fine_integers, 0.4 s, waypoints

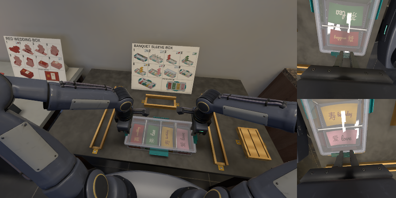R 367 -166 81, 0 -1 -100, 100 2 0, 20. L 335 148 82, 0 1 -100, -100 -2 0, 20. Base. Camera 49 10 654, 65 9 -76, 13 -99 0
36666,-16586,8140,21955,22335,-146,2002,33494,14752,8227,-22379,21948,85,2031,0,0,0

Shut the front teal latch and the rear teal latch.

43783,-8302,8479,22016,22423,-22,166,26455,6319,8567,-22415,22012,12,31,2,6,-3
